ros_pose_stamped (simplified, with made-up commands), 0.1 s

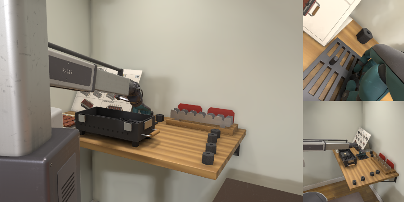R 858 -250 5, 0 -1 -100, 92 -40 0, 6, tips 18 30 104, 18 66 105, 7 36 87, -9 31 79, -18 32 70. Base. Camera -587 -400 427, 98 6 -20, 7 -100 3
pose: {position: {x: 0.8585, y: -0.2497, z: 0.0054}, orientation: {x: 0.836, y: 0.548, z: -0.002, w: 0.003}}
gripper: {position: 0.0063}
thumb: {thumb_x: 0.0177, thumb_y: 0.0296, thumb_z: 0.1043}
index: {index_x: 0.0178, index_y: 0.0656, index_z: 0.1053}
middle: {middle_x: 0.0066, middle_y: 0.0362, middle_z: 0.0868}
ring: {ring_x: -0.0091, ring_y: 0.0314, ring_z: 0.0786}
little: {little_x: -0.0182, little_y: 0.0322, little_z: 0.0703}
base: {forward: 0.0000, left: 0.0000, turn_left: 0.000}

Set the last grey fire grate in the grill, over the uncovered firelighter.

pose: {position: {x: 0.8585, y: -0.2498, z: 0.0054}, orientation: {x: 0.836, y: 0.548, z: -0.002, w: 0.003}}
gripper: {position: 0.0000}
thumb: {thumb_x: 0.0177, thumb_y: 0.0341, thumb_z: 0.1042}
index: {index_x: 0.0186, index_y: 0.0615, index_z: 0.1043}
middle: {middle_x: 0.0065, middle_y: 0.0362, middle_z: 0.0869}
ring: {ring_x: -0.0092, ring_y: 0.0313, ring_z: 0.0781}
little: {little_x: -0.0177, little_y: 0.0325, little_z: 0.0708}
base: {forward: 0.0001, left: -0.0001, turn_left: 0.000}
